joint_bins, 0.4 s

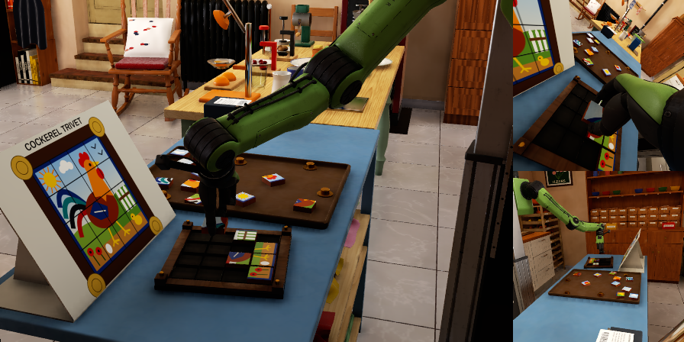R joints 28 30 49 -110 136, 392 -502 103, -3 -2 -100, -93 -38 4, 40, tips 15 18 124, 24 73 126, 6 73 125, -10 43 56. Torso joints 867. Base. Camera 1244 41 605, -82 -44 -37, -47 88 1

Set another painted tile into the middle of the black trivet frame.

127 129 132 124 128 65 128 128 128 128 128 128 128 128 128 128 128 128 100 128 128 128
